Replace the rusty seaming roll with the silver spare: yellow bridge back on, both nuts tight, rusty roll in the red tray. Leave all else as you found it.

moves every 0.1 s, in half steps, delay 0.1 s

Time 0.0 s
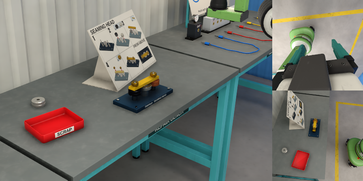C526 R675637613500600500556500583094e698611537

hold
B502501501
B507502503
B513504506
B519506510
B525508513
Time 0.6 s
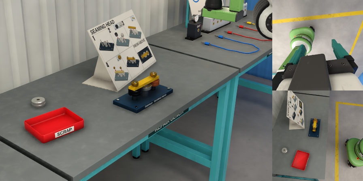C526 R669637614500600500555500583094e694611538

B530511515
B535512517
B539513519
B542514521
B544515522
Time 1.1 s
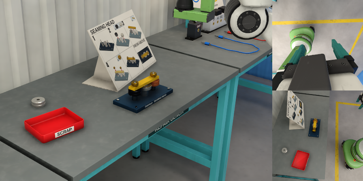C526 R638637618500600500549500587094e668611545

B545516522
B546516522
B545515522
B543515522
B540514520
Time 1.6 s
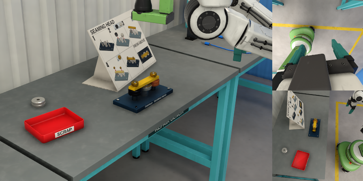C526 R606637620500600500542500591094e644611549

B537512518
B533511516
B527509513
B521507511
B515505508
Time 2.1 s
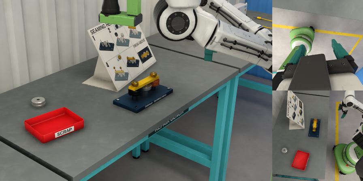C526 R579637620500600500536500593094e620611551

B509503504
hold
hold
R491502507500514500460
R479508517500532500460
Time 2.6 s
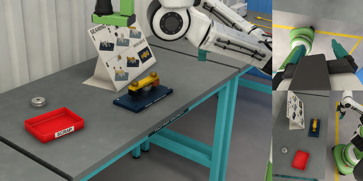C526 R574637620500600500538500592094e615611552

R462514534500560500460
R446520546500584500500
R435524552500596500460
R433526554500602500500
R434524556502604500500
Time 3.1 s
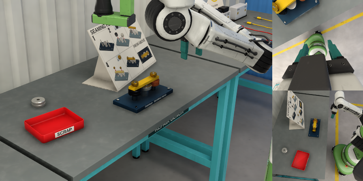C526 R560642632500600499591500542059e608616569

R434524556502604500500
R432524556500604500500e451520567
R432526556500604500500e447518564
R432524556502606500500e444520560
R434524556502604500500
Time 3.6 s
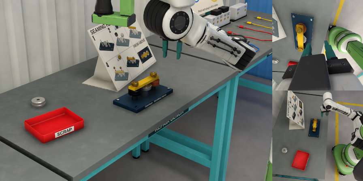C526 R544648645500600499591499458046e597621583

R439522551502596500500
R446520546502586500500
R460514534502564500500
R472510524502544500500
R484506514502528500500e488496512
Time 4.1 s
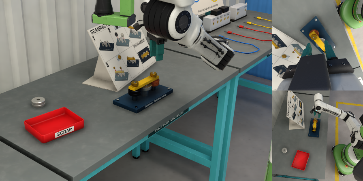C526 R529654657500600500535500406046e580626596

R488502510500518500500e500488510
R495500505500510500500e507484507
R496502501500504500500e508486503
Re506490501
hold
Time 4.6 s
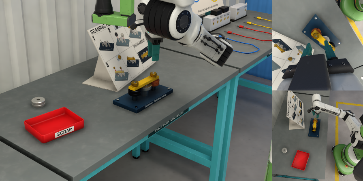C526 R527654659500600500526500403046e581623598

hold
R502506502500512500500
R501516504500528500500
R501532504500550500500
R503542505502566500500
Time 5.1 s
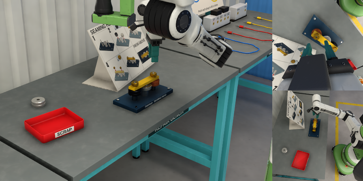C526 R528658660500600500506500400046e579626597

R501544504502564500500
R501542504500552500500
R501544504500530500500
R501544504
R502538500
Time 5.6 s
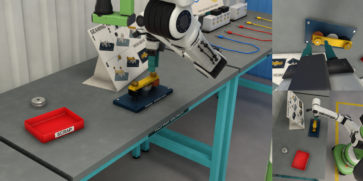C526 R528669661500600500468500405046e575633593

R500528500
R500520500500500500500
R500514500
hold
R500502500500500500471
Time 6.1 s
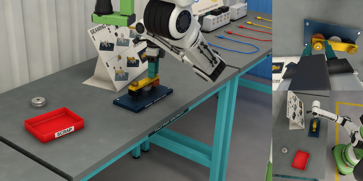C526 R528675661500600500468500405046e575636591

R500502500
hold
hold
hold
hold
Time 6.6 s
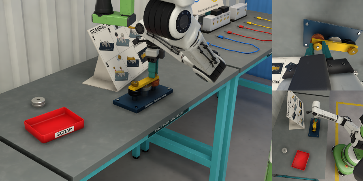C526 R528676661500600500468500405030e574636591

hold
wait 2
R502498500500452500500
R500498500502404500500
R502498500502384500500
R502498502500382500500
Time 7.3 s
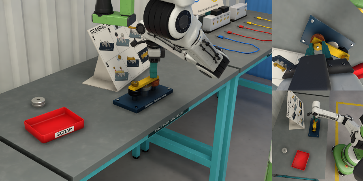C526 R528676660500600500522500403029e579630593

R502498502500382500500
R502498502500382500500
R500498502502384500500
R500498502502386500500e513476508
R500498502502388500500e507486505
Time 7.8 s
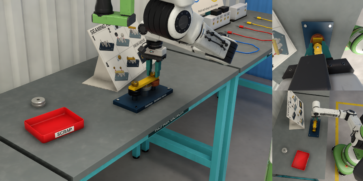C526 R528676660500600500593500462029e585621596

R500498502500388500500e500500500
R500498502500388500500e500498500
R500498502502386500500e500502500
R500498502502386500500e500500500
R500498502502388500500e500500500
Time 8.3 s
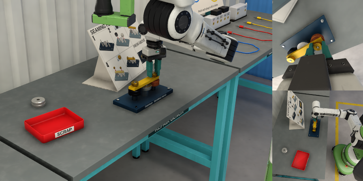C526 R528675660500600500580500560029e585620597

R500498502500388500500e498502500
R500498502500388500500e500498502
R500498502500388500500e500502498
R500498502500388500500e502496500
R500498502500388500500e500502498
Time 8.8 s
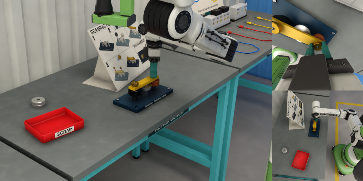C526 R528675661500600500491500600029e585620596

R500498502500388500500e502496500
R500498502500388500500e500500500
R500498502500386500500e500500500
R500498500500388500500e500500500
R500498500500388500500e500502498
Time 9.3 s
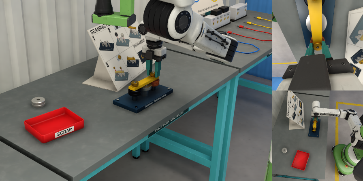C526 R528675661500600500406500534029e585620596

R500498500500388500500e502498500
R500498500500388500500e505486505
R500498500500396500511e502496502
R500498500500430500500e496510497
R500498500500468500500e493516495
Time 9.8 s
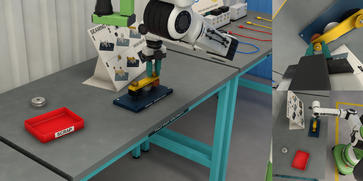C526 R528675661500600500415500447029e585620597

hold
hold
hold
hold
R500500500
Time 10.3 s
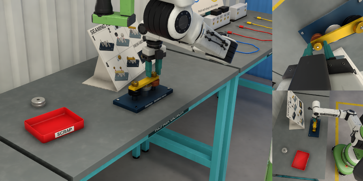C526 R528675661500600500417500444040e585621596

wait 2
R500500500500546500500
R500500500500594500500
R498500500500614500500e474546486
R500498500500614500500
R500500500500614500500
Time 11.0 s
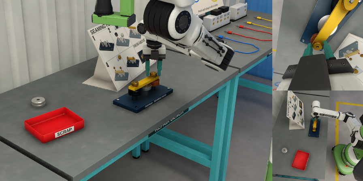C526 R528675661500600500400500506040e582627594

R500500500500616500500e466542486
R500500498500616500500
R500500498500614500500
R500500500500614500500e459538489
R498500500500614500500
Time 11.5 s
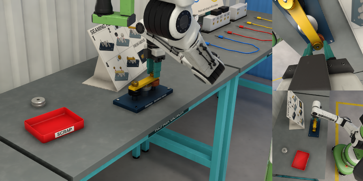C526 R528675661500600500456499590040e573637591

R500500500500616500500
R502500500500616500500
R500500500498614500500e476516496
R500500500498614500500e490504500
R500498500500614500500e500500502
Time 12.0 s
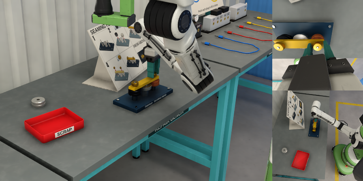C526 R528675661500600500557500582040e564645588

R500498500500616500500e500500500
R500500500500616500500e500500500
R500500500500614500500e500498500
R500500500500614500500e502500500
R500498500500616500500e502500500
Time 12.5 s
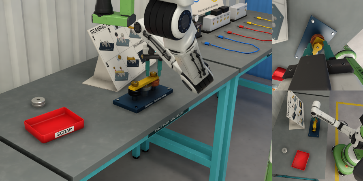C526 R528675661500600500600500491040e564645588

R500498500500616500500e500500500
R500498500500608500482e500498500
R500500500500570502500e504498501
R500500500500530502500e510494502
R500500500500506500500
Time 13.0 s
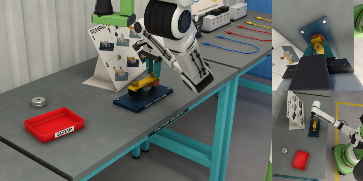C526 R528675661500600500559500420034e564645589

R498500502502488500500e523482506
R498498502502446500500e564446518
R498500502500406500491e575430522
R498500500500388500500
R498500500500384500500
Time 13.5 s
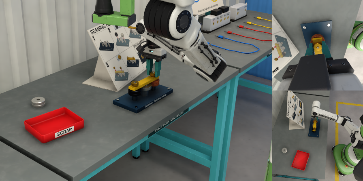C526 R528675661500600500588500453029e575636591

R498500500500384500500e524468512
R500500500500386500500
R500500500500388500500
R500500500500386500500
R500500500500386500500
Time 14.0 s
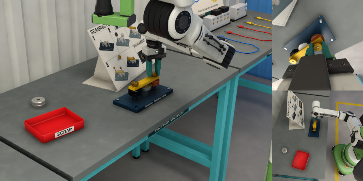C526 R528675661500600500579500562029e584623596

R500500500500388500500e506488503
R502500500500390500500e500500500
R502500500500390500500e498504498
R502500500500390500500e502498500
R502500500502390498500e500502500
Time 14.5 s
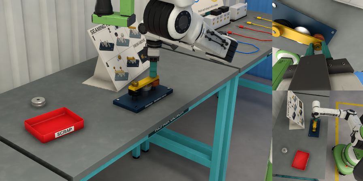C526 R528675661499600500499500600029e585621596

R502500500502390500500e500500500
R502500502500390500500e496506497
R502500502502390500500e500498500
R502500502502390500500e498504498
R502500502502390500500e502498500
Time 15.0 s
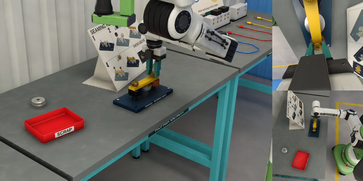C526 R528675660500600500414500552029e585620596

R502500502502390500500e500504498
R499500504502390500500e504494503
R499500504502390500500e502496500
R499500504502402500511e500500500
R499500504502440500500e496508497
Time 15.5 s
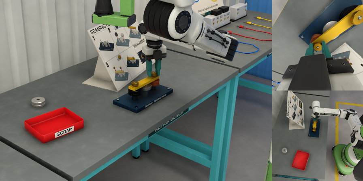C526 R528675660500600500414500449029e585620597

R499500504502476502500
hold
hold
hold
hold
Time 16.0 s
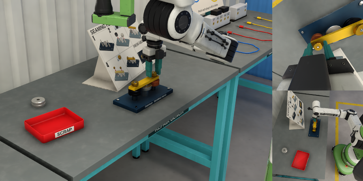C526 R528675661500600500420500440040e585620596

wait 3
R500498500500548500500e487522494
R500498500498594500500
R498500498498614500500e472546487
R500500500500616498500
R500500500500616498500
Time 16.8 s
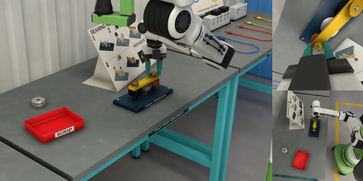C526 R528675661499600500400499490040e582627594

R500500500500616500500e466544486
R500500498500616500500
R500500498500616500500
R500500500500616500500e459538489
R498502500500616500500
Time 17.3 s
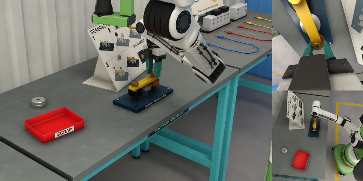C526 R528675661500600500444500583040e573638591

R500500500500616500500
R502500500500616500500
R500500500498616500500e478512496
R500500500498616500500e494502501
R500498500500616500500e502498502
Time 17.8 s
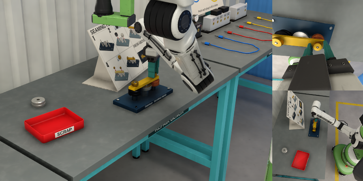C526 R528675661500600500555500584040e564645589

R500500500500616500500e502500500
R500498500500616500500e500498500
R500500500500616500500e500498500
R498500500500616500500e500500500
R500500500500616500500e500500500
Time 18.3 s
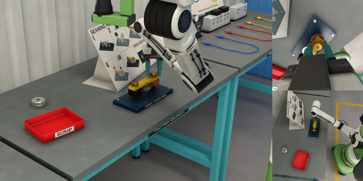C526 R528675661500600500600500503040e564645588

R500498500500616500500e500500500
R500498500500610500482e502500500
R500500500500572500500e506498501
R500500500500532502500
R500500500500506502500e514492502
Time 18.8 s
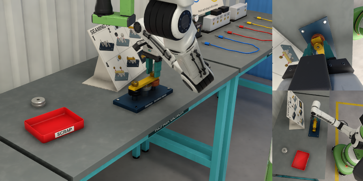C526 R528675661500600500561500421039e564644589

R498500500500488500500e528480504
R498498502502446500500e562446516
R498500502502406500500e573432522
R500500500500388500492
R498500500500384500500
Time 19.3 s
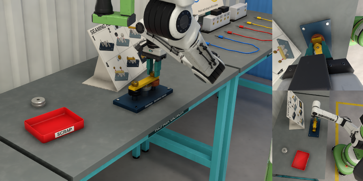C526 R528675661500600500583500444029e575635592

R498500500500384500500e523468510
R500500500500386500500
R500500500500388500500
R500500500500386500500
R500500500500386500500
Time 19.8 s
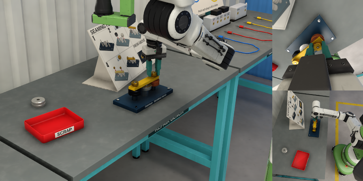C526 R528675661500600500585500553029e584622596

R500500500500388500500e506488503
R502500500500390500500e500500500
R502500500500390500500e498504498
R502500500500390500500e502498500
R502500500500390500500e500502498
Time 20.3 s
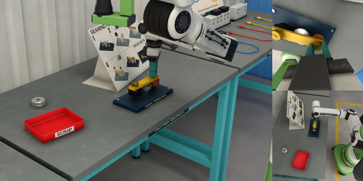C526 R528675661500600500498500600029e585620597

R502500500500390500500e500502498
R502500502502390500500e498506498
R502500502502390500500e502498500
R502500502500390500500e498504498
R502500502500390500500e500498500
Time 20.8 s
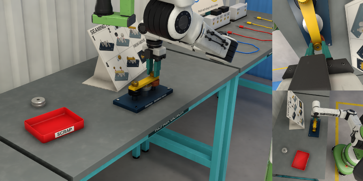C526 R528675660500600500420500560029e585620597

R500500502502390500500e498504498
R500500502502390500500
R500500502500390500500e504494503
R499500504500402500511e498504500
R499500504502440500500e496510497
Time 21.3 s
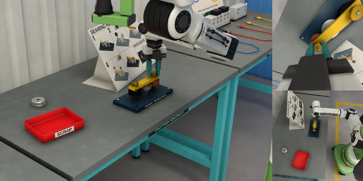C526 R528675660500600500407500464029e586619597

R499500504502476502500
R500500502e496508497
R500500500500500500500e496508497
hold
hold
